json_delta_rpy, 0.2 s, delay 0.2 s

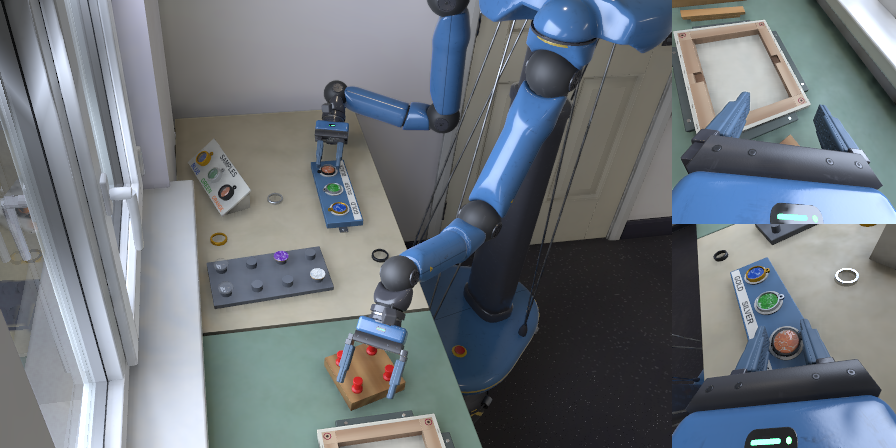R 400 -222 47, 43 73 -53, 86 -50 0, 45. L 671 551 119, 56 56 -60, 71 -71 0, 90. Base. Camera 1112 1255 1238, -34 -67 -65, -91 42 4

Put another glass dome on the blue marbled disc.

{"right": {"position": {"x": 17.7, "y": -23.3, "z": 20.6}, "rotation": {"roll": -0.9, "pitch": 0.8, "yaw": -6.4}}, "left": {"position": {"x": 12.7, "y": -39.0, "z": -3.4}, "rotation": {"roll": 0.1, "pitch": -0.5, "yaw": -4.3}, "grip": 0.53}}
